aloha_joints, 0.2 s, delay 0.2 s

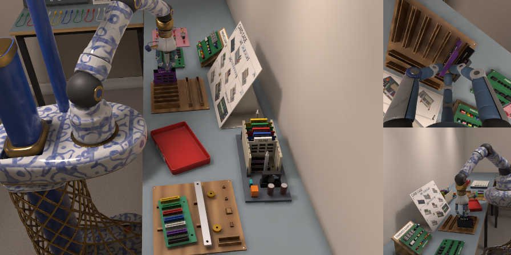R joints -61 52 3 73 -3 60 -27, 319 491 103, -3 -7 -100, -2 100 -7, 14, tips 0 -17 146, 11 9 145, -11 8 145. Torso joints 575. Base. Camera 320 -1063 1003, 5 78 -63, 100 -9 -3
[-1.057, 0.905, 0.053, 1.273, -0.054, 1.039, -0.469, 0.10, 0.000, -0.017, 0.146, 0.011, 0.009, 0.145, -0.011, 0.008, 0.145, 0.575, 0.000, 0.000, 0.000]

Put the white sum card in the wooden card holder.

[-0.998, 0.801, 0.053, 1.382, -0.057, 1.024, -0.511, 0.13, 0.000, -0.017, 0.146, 0.014, 0.009, 0.146, -0.014, 0.009, 0.146, 0.575, 0.000, 0.000, 0.000]
